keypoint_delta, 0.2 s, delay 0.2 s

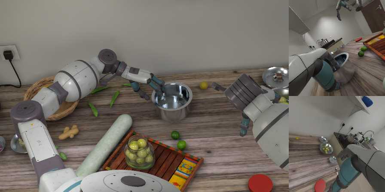R 250 1181 1038, 0 100 0, 70 0 71, 119, tips 21 -14 152, 30 130 154, 6 130 155. L -103 1467 1458, 42 90 -11, -87 43 23, 43, tips 21 -25 153, 30 -88 154, 6 -89 154. Camera 1543, -7 71 70, 100 10 0

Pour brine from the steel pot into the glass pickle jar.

R500500500 L504519498511494498489505504t500494500i500508500m500507500
